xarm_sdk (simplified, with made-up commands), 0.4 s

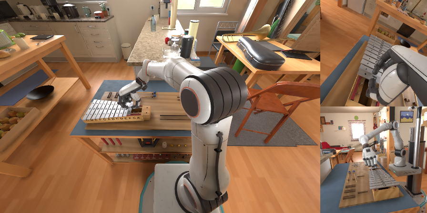R 478 354 820, -20 4 -98, 5 100 3, 6, tips 25 47 155, 25 84 157, 9 64 89, -15 60 80, -32 59 73. Base. Head 0 48. Camera 20 157 1349, 67 0 -74, 0 -100 0
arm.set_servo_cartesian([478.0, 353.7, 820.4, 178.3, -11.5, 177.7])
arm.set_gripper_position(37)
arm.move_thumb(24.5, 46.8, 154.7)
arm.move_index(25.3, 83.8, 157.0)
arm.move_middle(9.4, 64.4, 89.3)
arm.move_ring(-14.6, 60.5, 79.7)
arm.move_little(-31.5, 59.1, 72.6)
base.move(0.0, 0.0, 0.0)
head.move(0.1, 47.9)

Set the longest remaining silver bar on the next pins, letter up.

arm.set_servo_cartesian([477.3, 354.4, 812.4, 178.3, -11.5, 177.7])
arm.set_gripper_position(0)
arm.move_thumb(25.7, 58.6, 149.5)
arm.move_index(27.8, 72.9, 151.4)
arm.move_middle(9.4, 64.5, 89.3)
arm.move_ring(-14.9, 60.9, 79.6)
arm.move_little(-30.5, 59.1, 73.0)
base.move(0.0, -0.1, 0.0)
head.move(0.2, 48.0)
